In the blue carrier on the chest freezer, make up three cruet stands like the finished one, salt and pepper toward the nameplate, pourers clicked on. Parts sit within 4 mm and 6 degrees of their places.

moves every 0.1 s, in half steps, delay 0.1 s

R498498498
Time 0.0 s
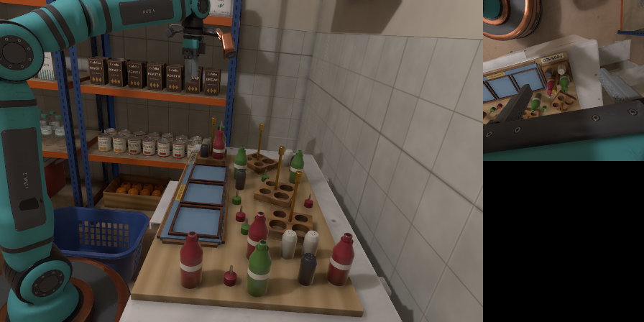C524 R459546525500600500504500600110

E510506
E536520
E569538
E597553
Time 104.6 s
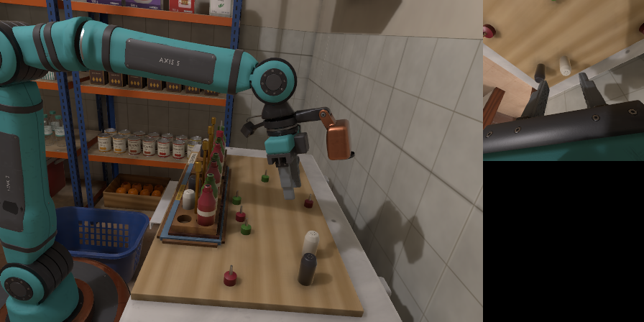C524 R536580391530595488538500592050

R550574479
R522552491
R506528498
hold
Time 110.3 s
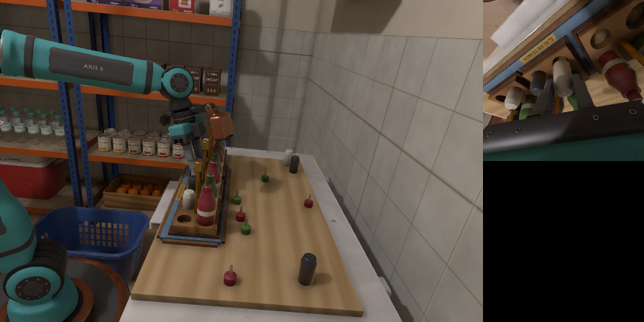C524 R476594448530595488538500592030

hold
R499502498
R499506498
R499512498
R499512498
R499512498
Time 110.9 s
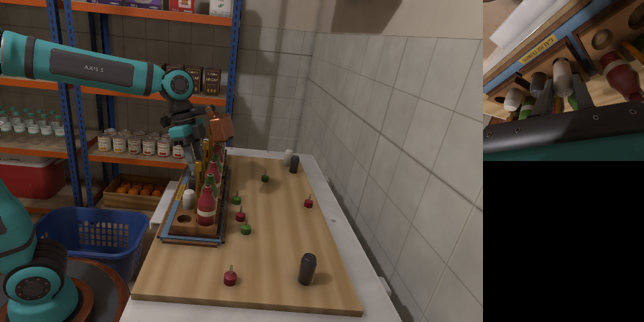C524 R476596448530595488538500592030

R498512501
R498512501
R498514501
R497514499
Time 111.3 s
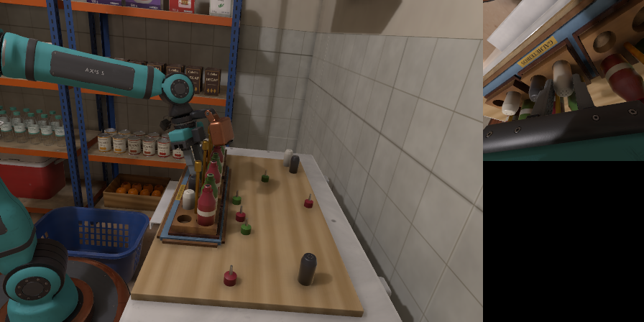C524 R477598448530595488538500592030

R497514499
R497512499
R498510501
R498508501
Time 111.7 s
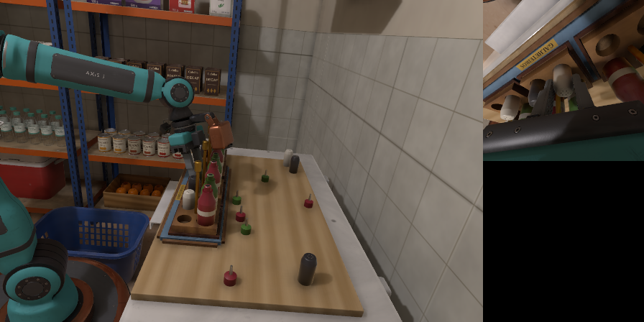C524 R476600448530595488538500592030

hold
hold
R498498501
hold
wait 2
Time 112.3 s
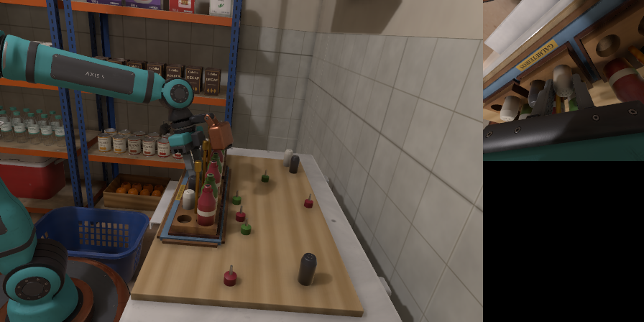C524 R476601448530595488538500592030

hold
hold
R500498500500500500511
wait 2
R497498499
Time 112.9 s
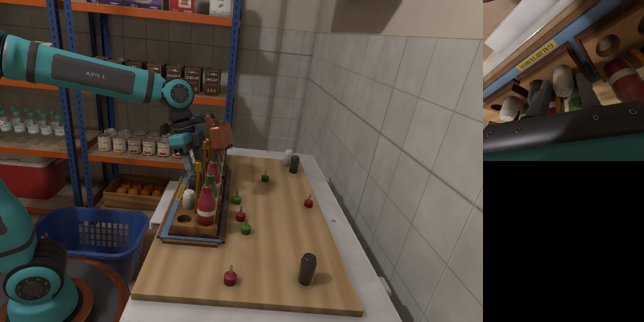C524 R477601448530595488538500592041

R497492499
R497480499
R498456501
R498424501
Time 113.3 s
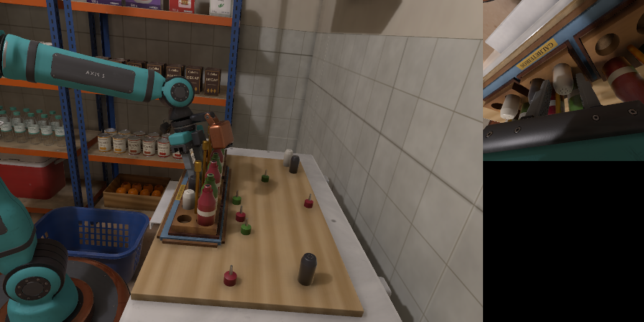C524 R477599448530595488538500592041

R498398501
R497378499
R501370502
R510370509
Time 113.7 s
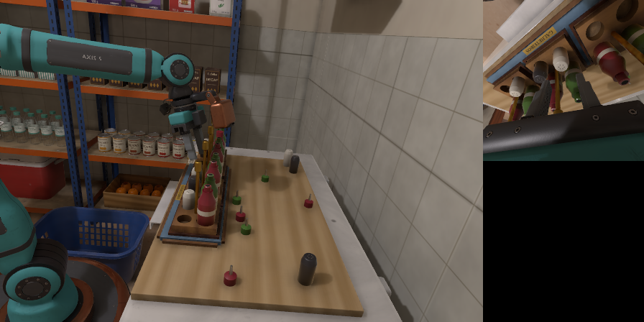C524 R477586448530595488538500592041

R527384523500502500500
R556410546500504500500
R583440570500506500500
R605470590498508501500
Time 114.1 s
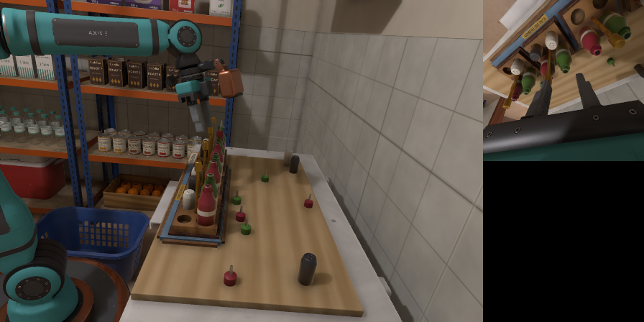C524 R482565452530595488539499592041

R618488602498508501500
R624496607500508500500
R625500608499508498509
R626500606501508497500
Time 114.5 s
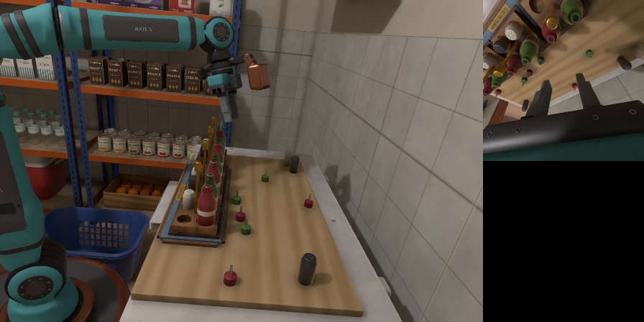C524 R501563468529595486543500590041

R625506606501508497500
R626518607502508499500
R624538605500508500500
R623562602500508500500
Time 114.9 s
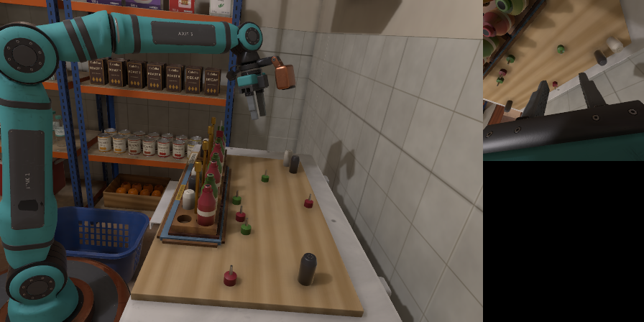C524 R522564486529595484548500588050

R621584600500508500500
R617598597502508499500
R609604592
R592604576501506497500
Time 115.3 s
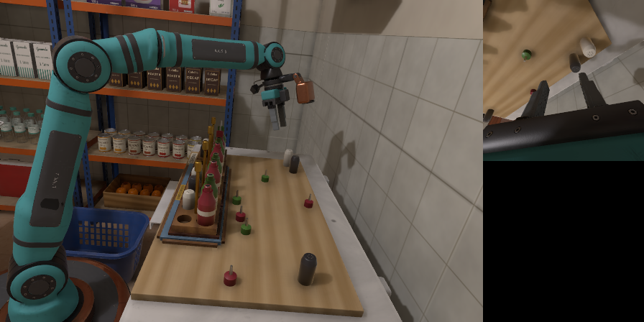C524 R540576501527595483551501586050

R570594558
R540574534
R520550516
hold
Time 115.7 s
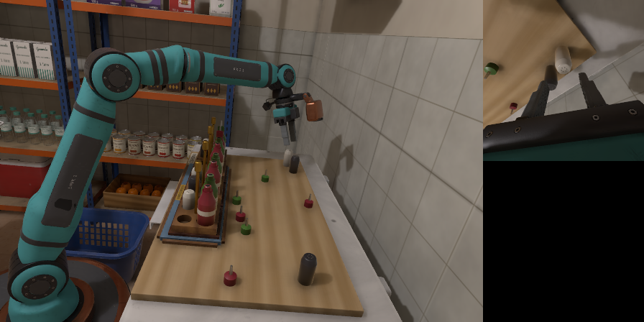C524 R553593512528594482554500584050

hold
hold
hold
hold
hold
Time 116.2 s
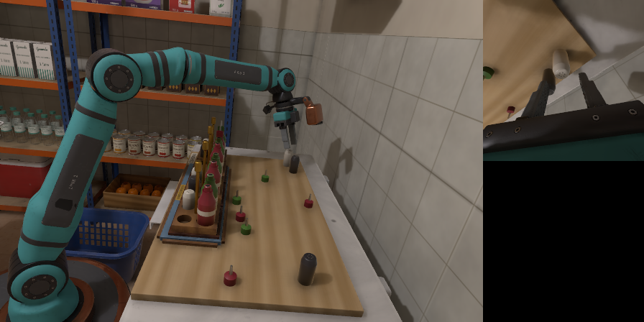C524 R554595512528594482553500585050

hold
R498496497
R497496495
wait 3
R497510499
R497524499
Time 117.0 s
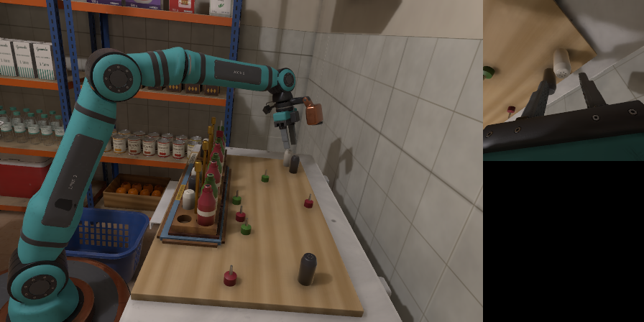C524 R554595512528594482553500585050

R497538499
R497542499
R497536499
R496528498
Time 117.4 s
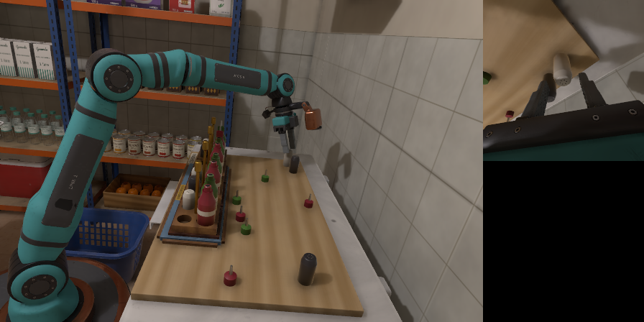C524 R554601512528594482553500585050

R499516498
hold
hold
R497498499500500500473
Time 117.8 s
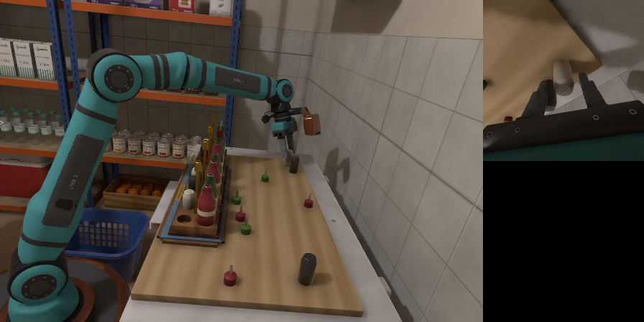C524 R553605512528594482553500585050

hold
hold
hold
R498496497
R498496497500500500492
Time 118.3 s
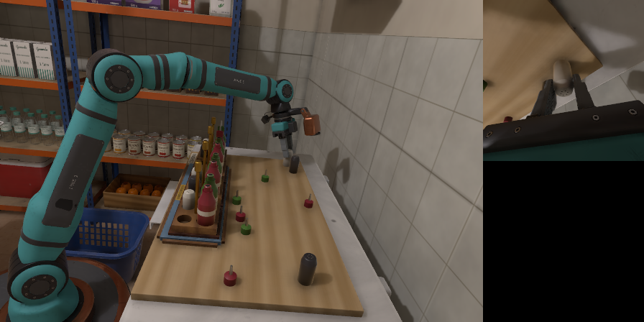C524 R553605512528594482553500585030

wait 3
R497482499
R493464497
R475432490
R452404481500498500500
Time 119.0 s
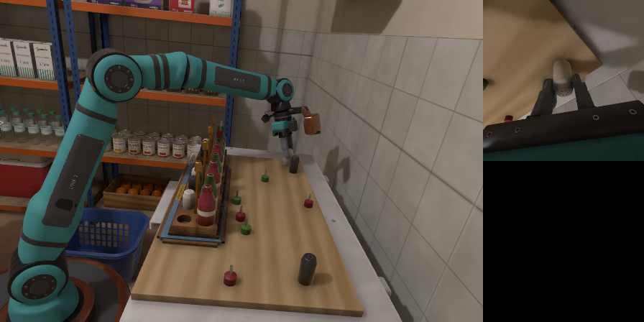C524 R553604512528594482553500585030

R418382467500496500500
R392374457500494500500
R374376449501492502500
R366378445501492502500
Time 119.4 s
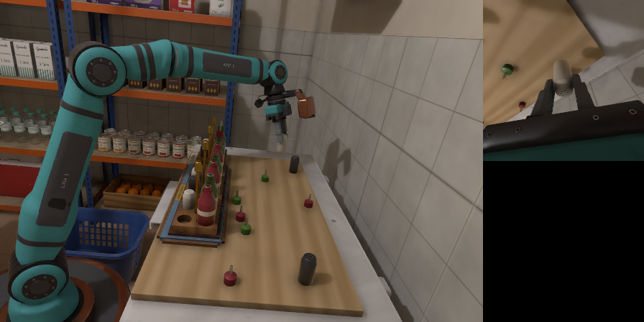C524 R545589509528594482552500585030

R362386444501490502500
R357394444500490500500
R353418442500490500500
R348444441500490500500
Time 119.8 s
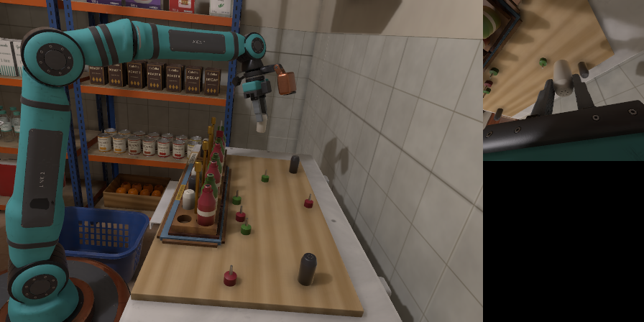C524 R521568499529595485547500588030

R346470438500490500500
R346488438501490502500
R354504442501492502500
R368524449501492502500
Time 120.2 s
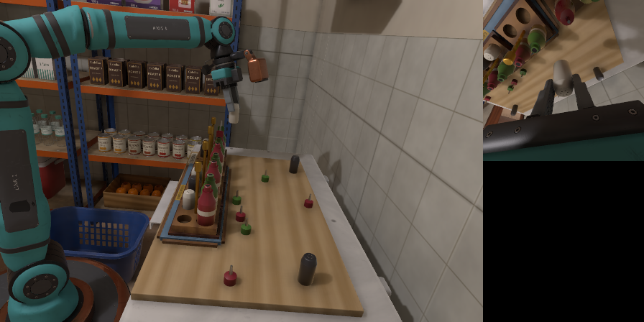C524 R499562491530594486543500590030

R401552461
R433576472
R466596486498498501500
R484604494
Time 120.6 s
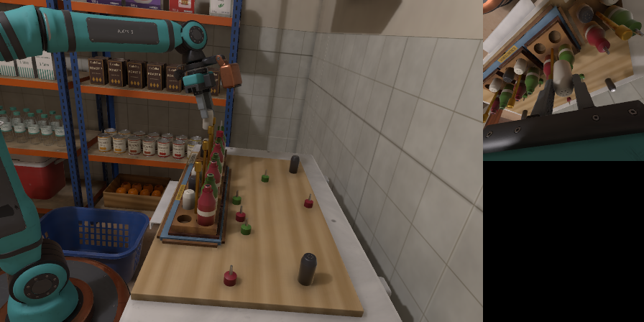C524 R479568483530595488539500592030

R493606499
R497602499
R497582499
R497558499
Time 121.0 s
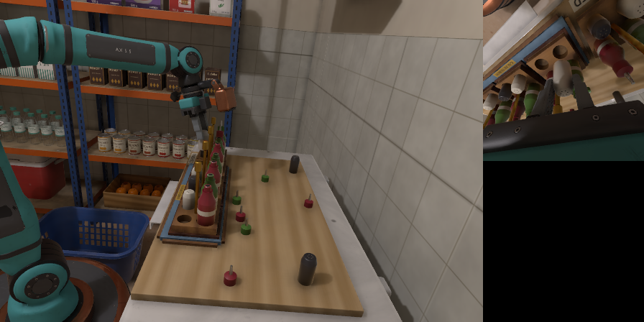C524 R477586482530595487538501592030

R497532499
hold
hold
hold
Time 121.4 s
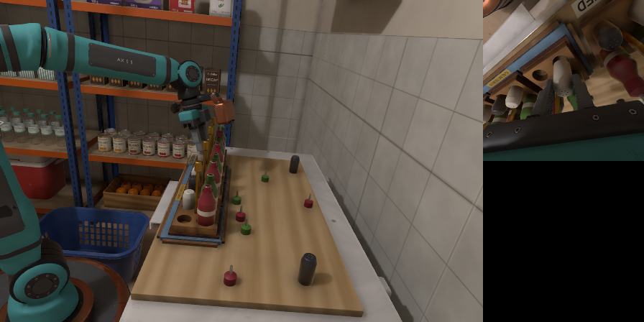C524 R477594482530595487538500592030

hold
R499500498
R498504496
R500506496
R499508498
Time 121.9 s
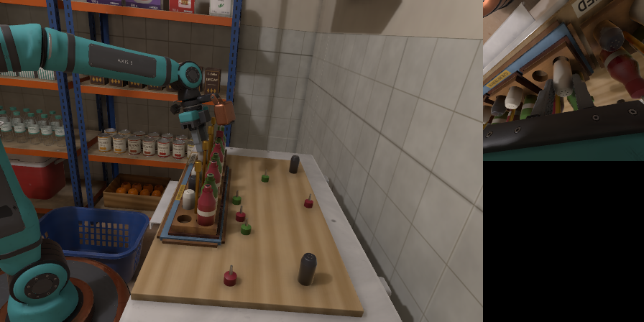C524 R477594482530595487538500592030

R499510498
R497512499
R497510499
R497510499
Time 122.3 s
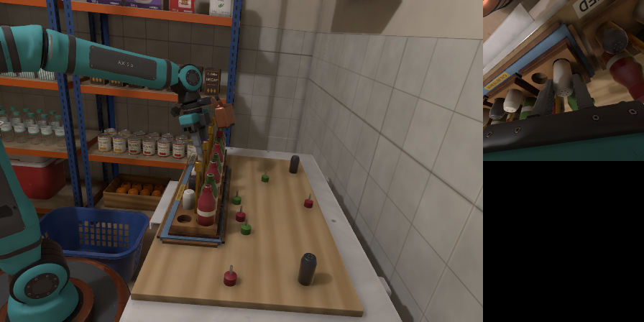C524 R477596482530595487538500592030

R499510498
R499510498
R497510499
R497510499
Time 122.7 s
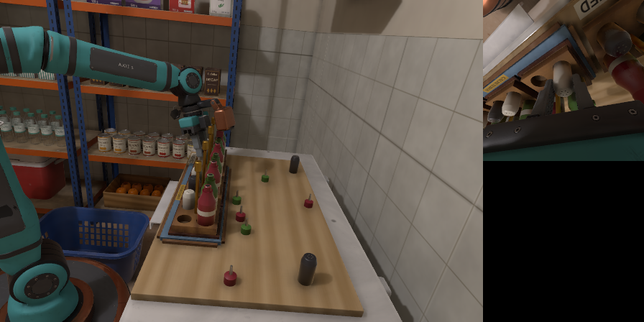C524 R477598482530595487538500592030

R497512499
R497512499
R497508499
hold
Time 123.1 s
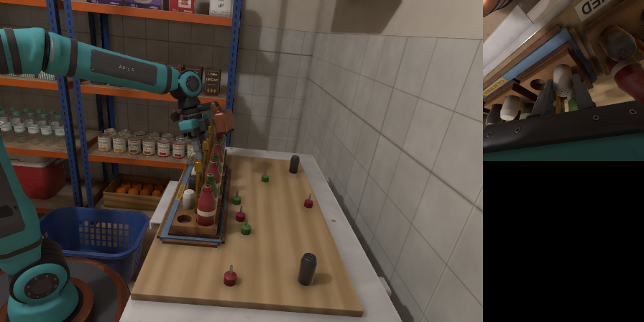C524 R477601482530594487538500592030

hold
R500500500
R500498500501500502511
hold
R497496499
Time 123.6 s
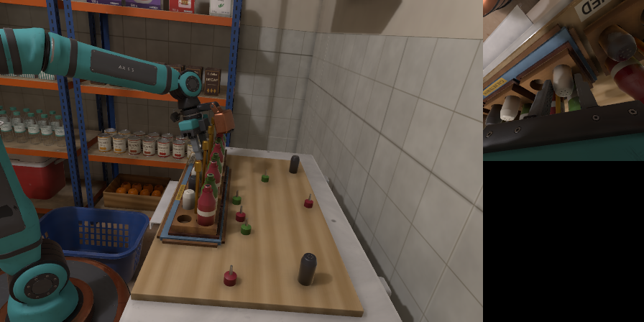C524 R477601482530595487538500592041

hold
R497494499
R497484499
R499468498
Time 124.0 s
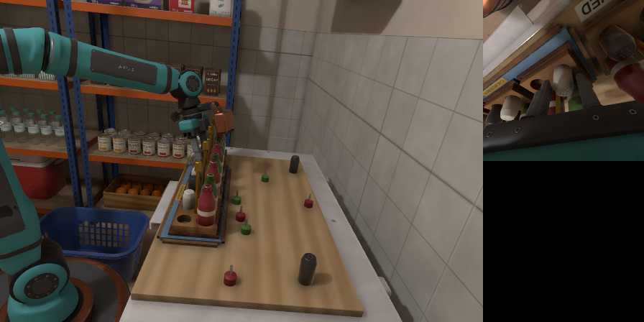C524 R477601482530595487538500592041

R499438498
R499410498
R497386499
R499376498
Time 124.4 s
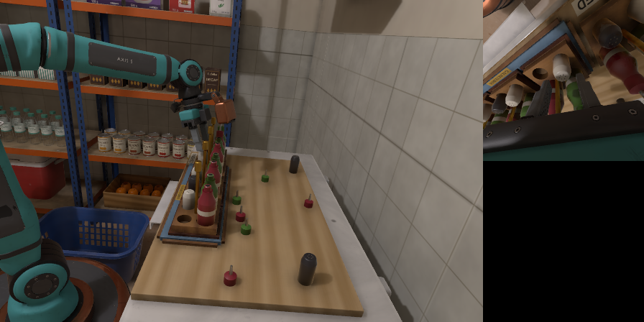C524 R477590482530595487538500592041

R504372500
R519378503500498500500
R550398510500494500500
R582424516500488500500
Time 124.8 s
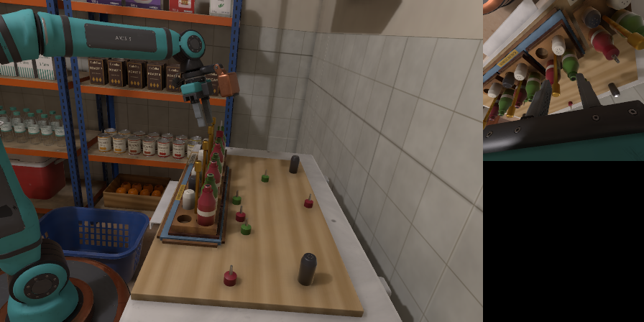C524 R479570482530595488538500593041

R617454524500484500500
R639478528500482500509
R651494531499482498500
R655502531499482498500
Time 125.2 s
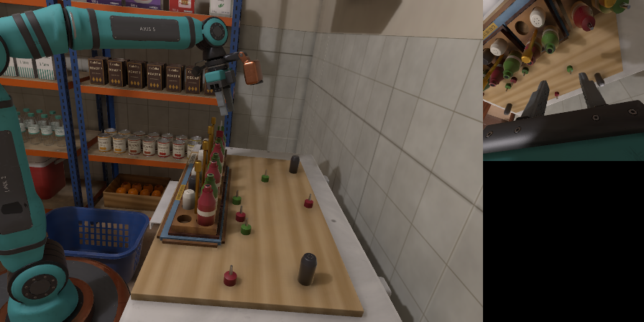C524 R498563486530595490530500595050

R655518531501480498500
R655536531501480498500
R653560529501480498500
R649580530500480498500
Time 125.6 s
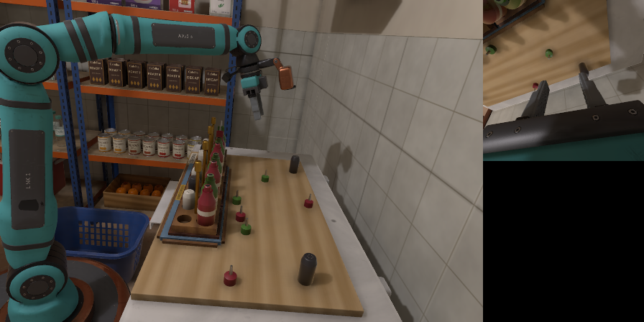C524 R520565491531595493521500598050

R645594529500482498500
R640600527500482498500
R620600523502486498500
R594598517502488500500
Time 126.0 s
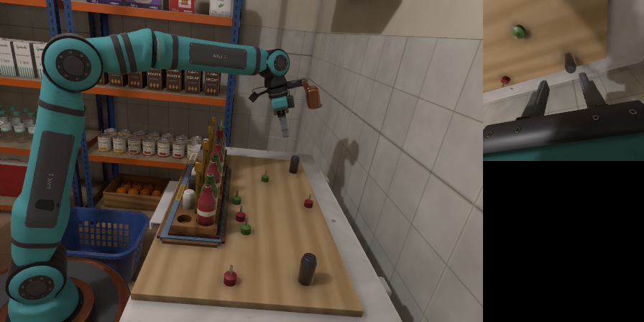C524 R547581497532595497509500600050

R557578510
R528554504
R508530500500498498500
hold
